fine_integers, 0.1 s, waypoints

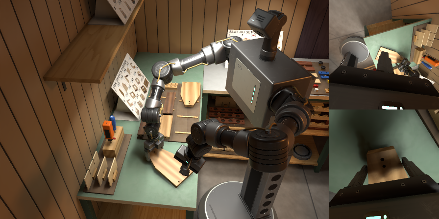R 540 -131 41, -1 0 -100, -85 -52 1, 95. L 500 224 309, 20 -23 -95, 63 -72 31, 0. Base. Camera 745 919 1264, -19 -74 -65, -96 27 -3
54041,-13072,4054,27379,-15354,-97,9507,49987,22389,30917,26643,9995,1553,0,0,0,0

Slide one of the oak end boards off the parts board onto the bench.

55487,-12787,1957,28015,-14250,65,8699,49981,22395,30924,26638,10001,1549,5,106,-1,-5
